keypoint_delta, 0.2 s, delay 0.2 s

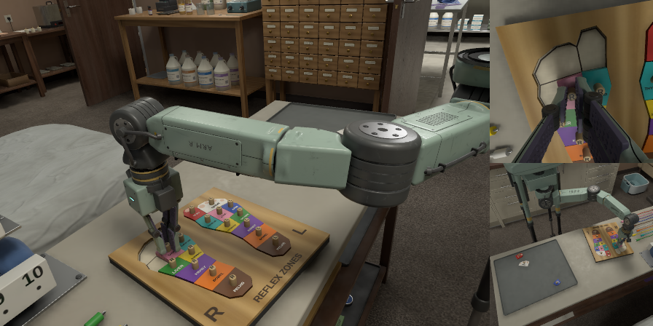R -184 456 548, 0 100 0, 75 0 67, 10. Base. Camera 503, -3 47 88, 100 7 0

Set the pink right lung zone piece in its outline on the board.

R500502500492500493508500506 B500500500
